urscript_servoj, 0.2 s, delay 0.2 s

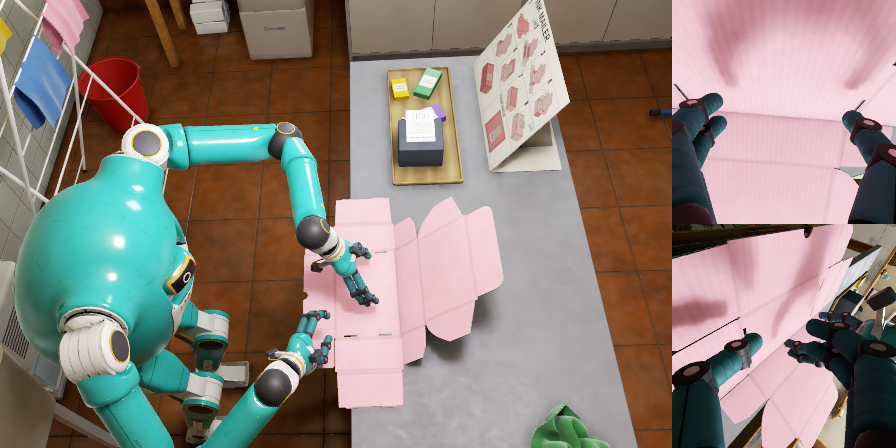R joints 34 42 -6 124 72 -69 -49, 467 -104 71, 36 75 -55, -20 64 74, 39, tips 0 -29 146, 12 28 147, -12 28 147. L joints 88 38 -61 102 48 -92 -10, 568 37 50, 48 0 -88, -5 100 -3, 110, tips 0 64 146, 12 -63 147, -12 -63 147. Torso joints 424. Base. Camera 599 -673 1386, -7 54 -84, 100 2 -7
servoj([0.5963, 0.7290, -0.1089, 2.1689, 1.2605, -1.2055, -0.8520]) # right
rq_move(175) # right
set_thumb([0.000, -0.029, 0.146]) # right
set_index([0.012, 0.028, 0.147]) # right
set_middle([-0.012, 0.028, 0.147]) # right
servoj([1.5373, 0.6636, -1.0632, 1.7805, 0.8330, -1.5971, -0.1731]) # left
rq_move(33) # left
set_thumb([0.000, 0.064, 0.146]) # left
set_index([0.012, -0.063, 0.147]) # left
set_middle([-0.012, -0.063, 0.147]) # left
set_torso([0.424])
set_base([0.000, 0.000, 0.0000])

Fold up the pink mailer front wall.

servoj([0.5521, 0.8123, -0.2464, 2.3159, 1.1219, -1.1370, -1.3861]) # right
rq_move(174) # right
servoj([1.5565, 0.6502, -1.0201, 1.6489, 1.0082, -1.6183, -0.2948]) # left
set_thumb([0.000, 0.064, 0.145]) # left
set_middle([-0.012, -0.062, 0.147]) # left
set_base([0.000, 0.000, -0.0002])
